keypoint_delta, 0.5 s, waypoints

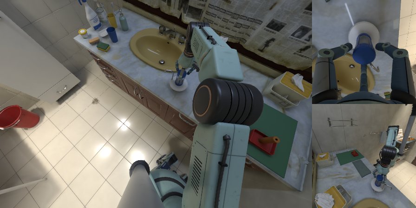R 165 532 431, -1 100 0, -99 -1 -10, 64, tips 0 -40 147, 35 20 147, -35 20 147. Camera 671, 0 92 38, 100 0 0

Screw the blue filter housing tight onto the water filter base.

R500500499452500558548501446t500506500i496498500m505498500
